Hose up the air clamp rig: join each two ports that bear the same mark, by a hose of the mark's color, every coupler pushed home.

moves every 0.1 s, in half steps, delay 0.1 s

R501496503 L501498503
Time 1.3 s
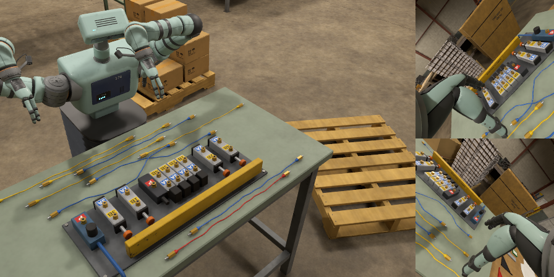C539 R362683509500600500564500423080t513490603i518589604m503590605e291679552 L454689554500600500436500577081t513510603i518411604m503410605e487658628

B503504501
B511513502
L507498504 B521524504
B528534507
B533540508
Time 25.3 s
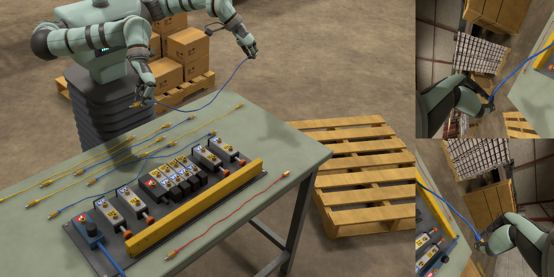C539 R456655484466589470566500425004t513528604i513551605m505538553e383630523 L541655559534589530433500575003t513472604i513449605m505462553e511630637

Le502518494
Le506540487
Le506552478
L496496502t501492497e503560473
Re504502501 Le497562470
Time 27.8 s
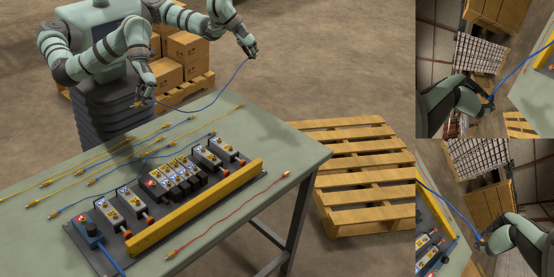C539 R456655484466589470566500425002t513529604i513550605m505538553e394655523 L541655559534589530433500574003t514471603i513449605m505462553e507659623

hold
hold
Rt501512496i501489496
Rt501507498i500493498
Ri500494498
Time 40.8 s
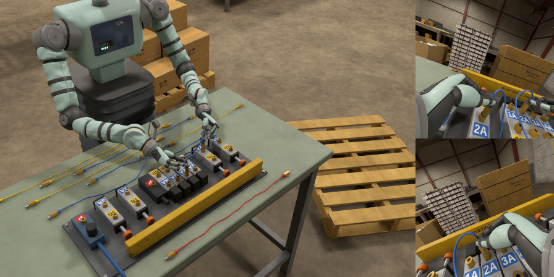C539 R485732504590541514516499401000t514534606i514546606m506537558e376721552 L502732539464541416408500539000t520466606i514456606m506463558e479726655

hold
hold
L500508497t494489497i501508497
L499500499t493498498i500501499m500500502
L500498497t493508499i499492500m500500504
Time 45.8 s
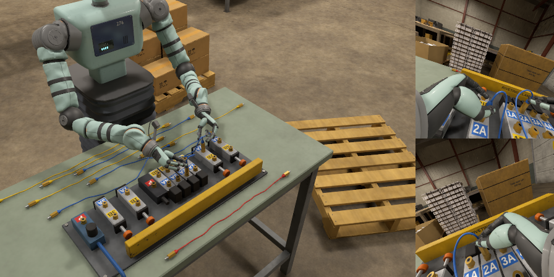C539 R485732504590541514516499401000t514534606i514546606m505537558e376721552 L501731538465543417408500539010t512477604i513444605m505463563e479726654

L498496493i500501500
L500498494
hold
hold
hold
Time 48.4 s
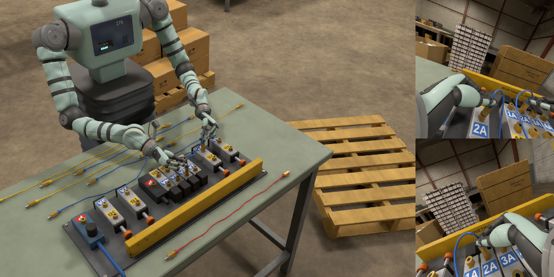C539 R485732504590541514516499401000t514535606i514547607m505537558e376721552 L502732538464541416408501539000t520466606i514457605m505463557e479726654

L497506492e501500499
L491490489
L491488489m500500501
L497492492t494487496
L501494493
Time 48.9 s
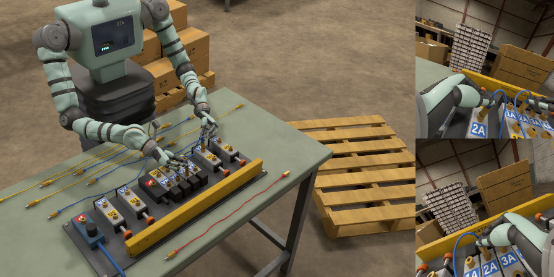C539 R485732504590541514516499401000t514535606i515547606m505537558e376722552 L501731538465543417408500539000t519465606i514455606m505463557e479726654

L504494493
L504496493
L504502496
L503512497
L501522499
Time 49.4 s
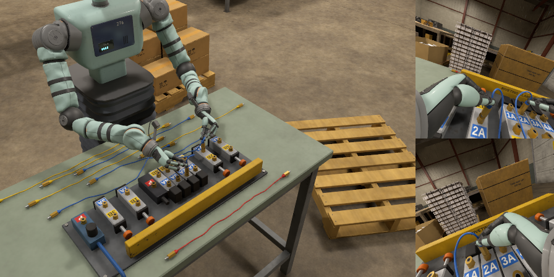C539 R485732504590541514516499401000t514535606i515547606m505537558e376721552 L502730538465543417408500539000t519464606i514456606m505463557e480725654

L501528499
L504534498
L505532497t494486495i502510496
Lt492484495i502510496m500500499
Lt491483494i501511495
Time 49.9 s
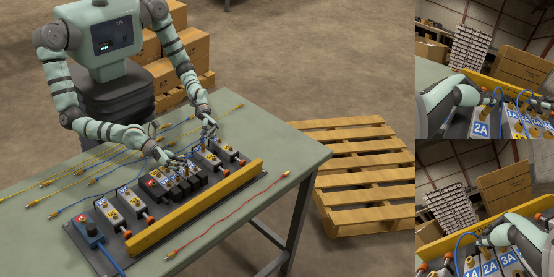C539 R485732504590541514516499401000t514535606i514547607m505537558e376721552 L502732539464541416408501539000t524466606i516460604m505463557e479726655

Lt490481494i500511495
Lt491484495i498509496
L501512493t491490497i497504498m500500501
L503506497t489501499i498494501m500500504
L503504497t491510499i498482502m500500505
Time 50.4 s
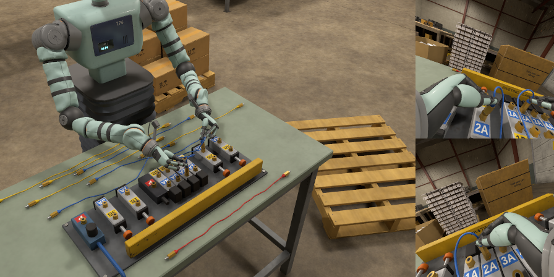C539 R485732504590541514516499401000t514535606i515547606m505537558e376721552 L502732539465542416408501539000t524467606i515461604m505463557e479726655

L502504494t490510498i498482501m500500505
L502504494t487510498i498482499
L502500494t494505499i499492499
L497494492t498501500i500499500
L494490489
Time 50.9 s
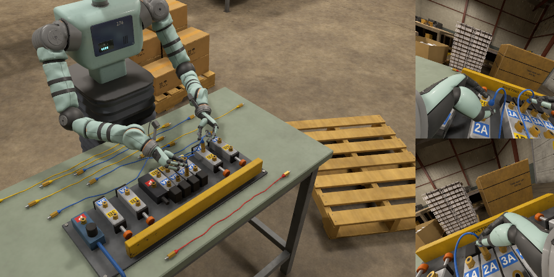C539 R485732504590541514516499401000t514535606i515547606m505537558e376721552 L501732539465542417408500539012t512478604i513442605m506463563e479726655

L494490489i500503500
L495492490
hold
hold
hold
L505500494t500496500i500504500
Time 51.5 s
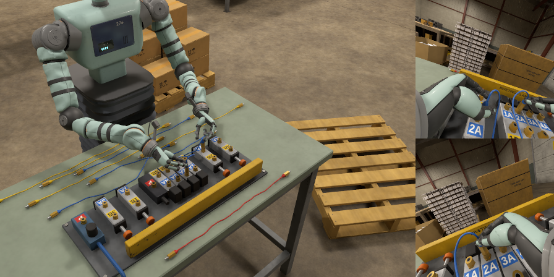C539 R485732504590541514516499401000t514535606i515547606m505537558e376721552 L500730537465543417408500539010t512477604i513445605m506463563e478726653

L508500494
Lt500496500i500504500
Lt500496500i500504500
L504502496t500496500i500504500
Lt500496500i500504500
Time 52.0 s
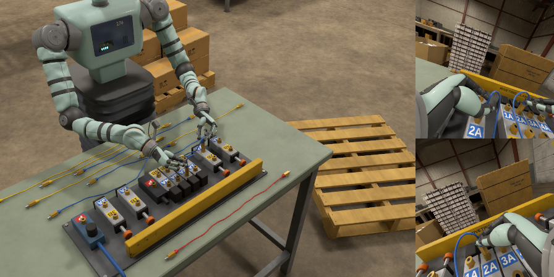C539 R485732504590541514516499401000t514535606i515547606m505537558e376721552 L500729537465543417408500539002t513472604i513450605m505463563e479726653

Lt500496500i500505500
Lt500496500i501505500
L505502497t500496500i501505500
L507502498t500495500i501506499
L507504498t500494500i501507498
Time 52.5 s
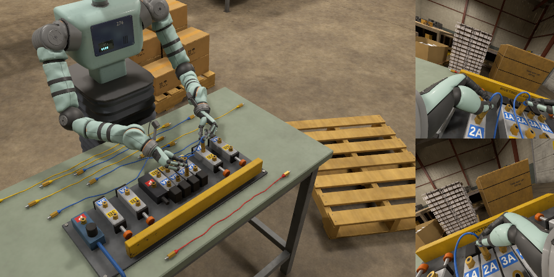C539 R485732504590541514516499401000t514535606i515547606m505537558e376721552 L501729537465542417408500539000t513468605i514454606m505463563e479725653

L507508498t500493499i501507498
L506516500i500505498
L506524500t501488496i502512496m500500498
L505530497t500481492i503518492m500500497
L505532497
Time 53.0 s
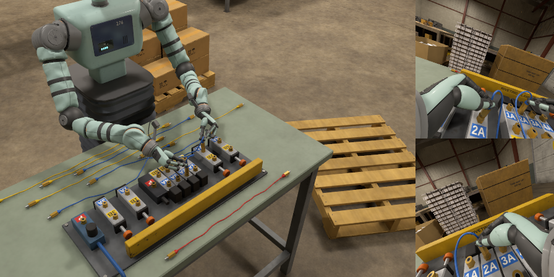C539 R485732504590541514516499401000t514535606i515547606m505537558e376721552 L501731538464542416408500539000t518467606i514457606m505463562e479726654

L505528497t496486495i501511496m500500497
Lt495489496i501509497m500500497
hold
hold
L502524494
L498514493
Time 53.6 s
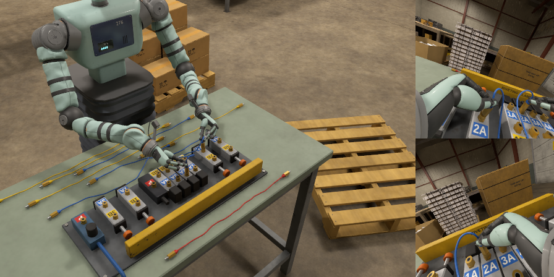C539 R485732504590541514516499401000t514535606i515547606m505537558e376721552 L502732538464541416408501539000t521468606i516457606m506463557e479726654

L492496491
L491488489m500500501
L492490491
L498492493
L504492496t496488496i501512496
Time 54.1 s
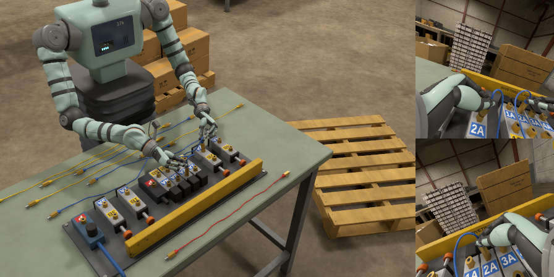C539 R485732504590541514516499401000t514535606i515547606m505537558e376722552 L501731538465543417408500539000t518466605i515456606m506463558e478726653

L507494495t496487495i501513495m500500499
L507498495t497486495i501514495m500500498
L505506497t497485494i501515494e509496505
L503518500t497484494m500500498
L503526503t497483493i502516493
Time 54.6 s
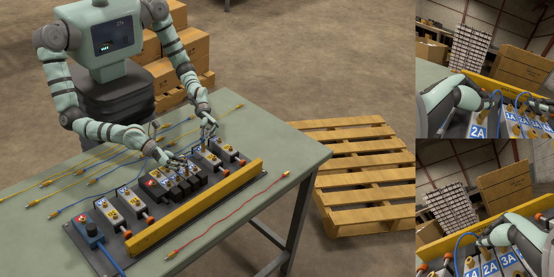C539 R485732504590541514516499401000t514535606i515547606m505537558e376721552 L502730537465542417408500539000t517466605i515457605m506463557e480725653

L504532501t496482493i500516493m500499498
L506532500t496481492i500517492
Lt497480491i502519491
L507530495t496479491m500500499
Lt495484494i501515494
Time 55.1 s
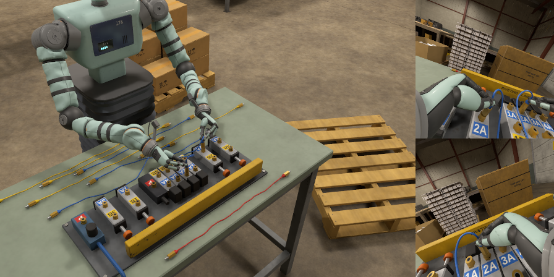C539 R485732504590541514516499401000t514535606i515547606m505537558e376721552 L501732539464541416408501539000t519466605i515457605m506462554e480725655

Lt494489496i501509496
L504522496t494491497i501507497m500500501
L502508494t492498498i498500499m500501504
L502502494t491507499i498492500m500500505
L504500496t492510499i498488500m500500505
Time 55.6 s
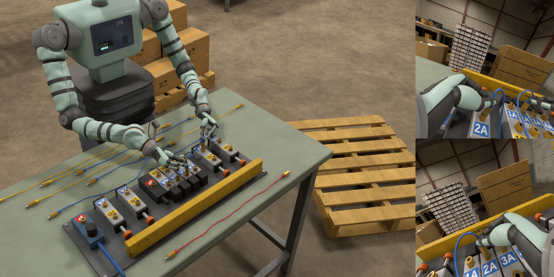C539 R485732504590541514516499401000t514535606i515547606m505537558e376721552 L502732539464542416408500539000t521466605i515456605m506463555e480726655

L504500496t493511500i498488500m500500505
Lt496507500m500500502
L498498496t499503500i499497500m500500502
L496496496t500499500i499500500
L496496496t501499500i500501500
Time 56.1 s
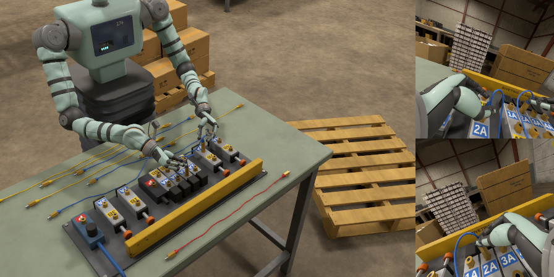C539 R485732504590541514516499401000t514535606i515547606m505537558e376721552 L501731539465543417408500539011t512477604i513444605m506463561e479726655

L497496495
L498498496m500500501
hold
hold
hold
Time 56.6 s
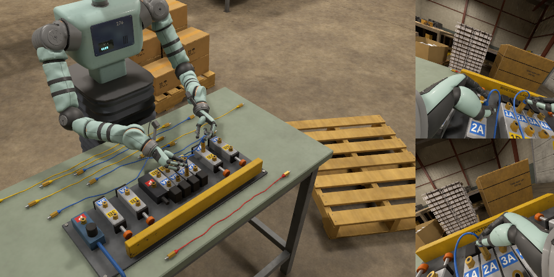C539 R485732504590541514516499401000t514535606i515547606m505537558e376721552 L500730539465543417408500539010t513477604i513445605m506463562e478726654

L507502495t500495500i501505500
L511502494
Li500505500
Lt500495500i500505500
Li500505500
Lt500496500i501505500
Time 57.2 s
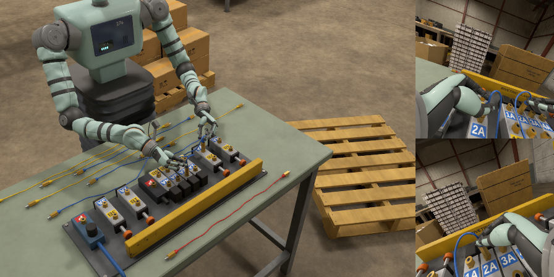C539 R485732504590541514516499401000t514535606i515547606m505537558e376721552 L501730538465543417408500539002t513471605i513450606m506463562e479726654

Lt500495500i501506500
Li501506499
L504502493t500495500i501507499
L505502491t499493499i500504499
L505504491t500492499i500502499
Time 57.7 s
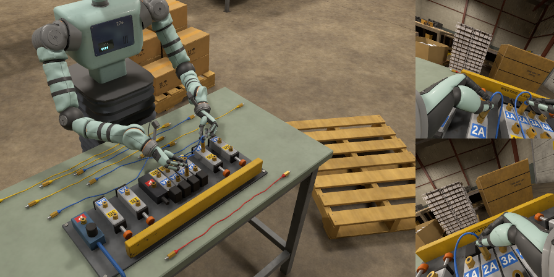C539 R485732504590541514516499401000t514535606i515547606m505537558e376721552 L501730538465542417408500539000t513468605i514455606m506463562e479725654

L504508493t500492498i501507498
L504516496t501489496i502511496m500500498
L505526497m500500497
L507530498t500489496i502511496
L507532498t497488496i501512496m500500497
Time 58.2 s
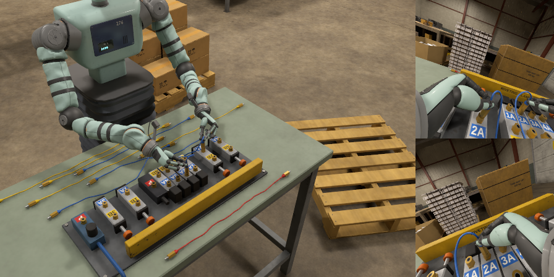C539 R485732504590541514516499401000t514535606i515547606m505537558e376721552 L501731538464542416408500539000t516467606i514455606m506463561e479725654

L505528497t495489496i501510496
hold
L504524496
hold
L502520494
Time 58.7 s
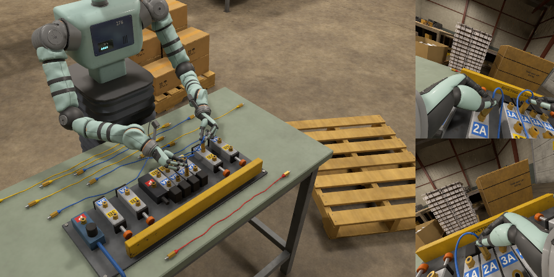C539 R485732504590541514516499401000t514535606i515547606m505537558e376721552 L501732538464541416408501539000t522467605i515455606m506463558e479726654

L497504492
L492490488
L494488489
L497492492i501512496
L502494494t496489496i501513495
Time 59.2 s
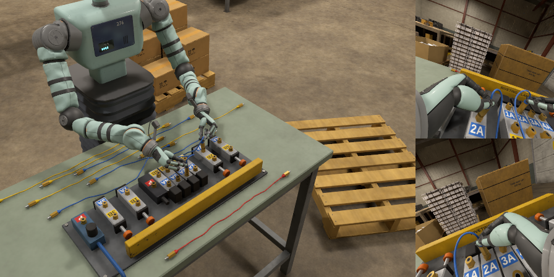C539 R485732504590541514516499401000t514535606i515547607m505537558e376721552 L500730537465543417408500539000t517465605i514454606m506463558e478726653

L508496497t497488496i502515495m500500499
L508498497t498487495i503515494
L507504498t498486495i503516494m500500498
L506512500t497485494i501517493
L504522501t497483493i500518492m500500498
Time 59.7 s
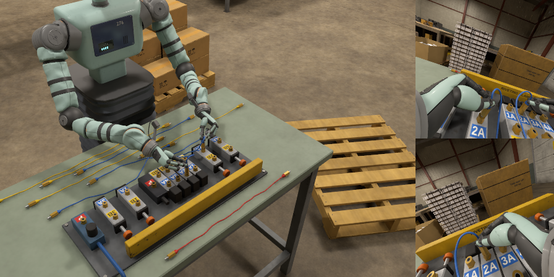C539 R485732504590541514516499401000t514535606i515547607m505537558e376721552 L501730538464542417408500539000t517466605i516455606m506463557e479726653

L504532501t498482493
L506536500t498481492i503520491m500500498
L507532498t497480492
Lt497479491i503522490
Lm500499499
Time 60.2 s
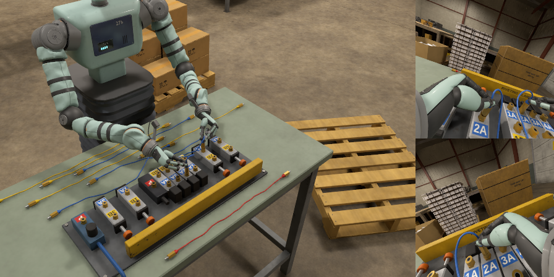C539 R485732504590541514516499401000t514535606i515547607m505537558e376721552 L502732539465541416408501539000t519465605i514454606m506463554e479726654

L503524497
hold
Lm500500499
R503516497500500503500t500507498i501489497m500499501 L504516496504500501500t496485494i502518493m500501501
R500504500500500500500t499495499i499501499m500499502 L504508496501500501500t495500498i500503498m500501504
R497500500t499485499i498511499m500500504 L504504498500500500500t494513499i498486500m500501507
R496498499t499483499i498514499 L503500503t494516499i498480500m499499506
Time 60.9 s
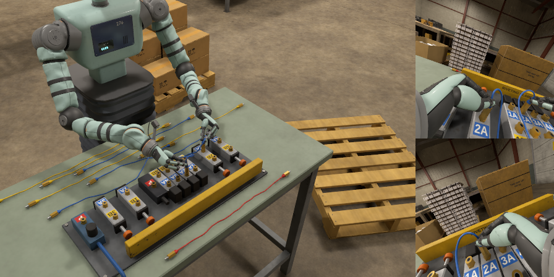C539 R485731504591540514516498401000t514534606i515547607m506536559e375722552 L502732538464541416408501539000t519466605i515455606m506463554e479726655

R484490500t500485498i498515498 L503492511t493517499i498479498m499500505e513496512
R473476500t500492499i499507499 L506478524i499491498m500501503e520494520
R456462498 L512464543t499504500i500499499m500501502
R437450495t500499500 L520452558t500499500
R434448493 L522448562i500502501
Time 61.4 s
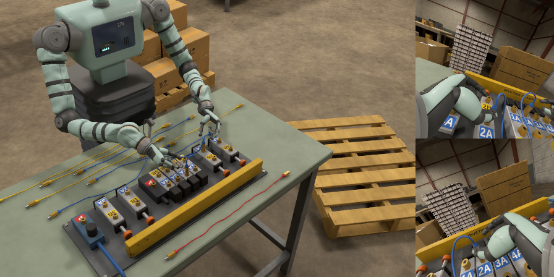C539 R479728503590541514515499401019t513518604i512562605m506537562e370723551 L505729543465541416408501539022t512485604i513437605m505464562e482726660

R440452492500498500500 L523452558
R450462493e453486477 L521462546i500501500
R464472495e465488482 L515472535
R479482497 L507482519
hold
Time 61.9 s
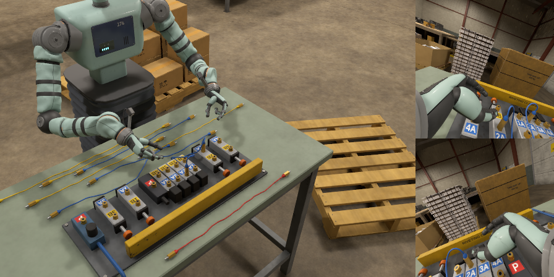C539 R464716501590541514516499401019t513517604i512562605m506537562e356721546 L511717557464541416408501539019t512483604i513439605m505464562e489722672

hold
hold
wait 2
L496496504
L495496506
L496496504
